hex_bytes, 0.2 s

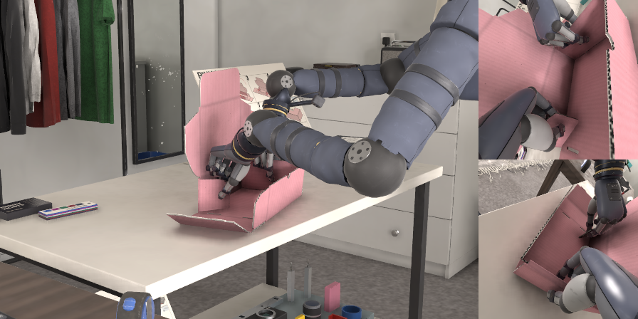R 77 373 1584, 4 99 15, -43 15 -89, 1, tips 16 32 125, 17 52 122, 7 44 55, -10 43 56, -22 42 51. L -37 374 1430, -39 91 11, 19 20 -96, 0, tips 15 -44 121, 16 -55 124, 6 -45 62, -10 -43 56, -22 -42 51. Base. Camera 413, 0 21 98, 100 0 0

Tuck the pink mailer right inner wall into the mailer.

7FF7F27D379E7FD7FEFFF8018157F87FD7EF7FC800800800800800800800800800800800800800800800FFF800800800800800800800800800800800800800800800800800800
